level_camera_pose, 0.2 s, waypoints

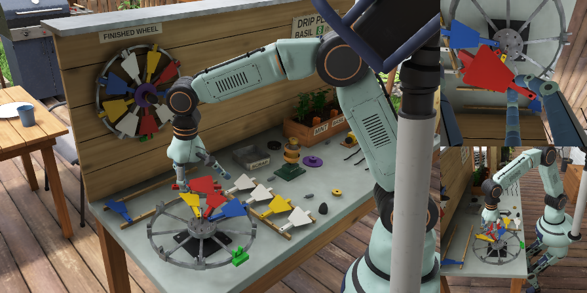R -84 578 825, -1 100 2, -97 -1 -23, 72, tips 0 -108 131, 11 4 147, -11 4 147. Base. Camera 1607, 0 49 87, 100 0 0
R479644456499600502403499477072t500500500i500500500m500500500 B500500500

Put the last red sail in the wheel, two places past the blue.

R487645450500600501403500522057t500501500i481498490m519498491
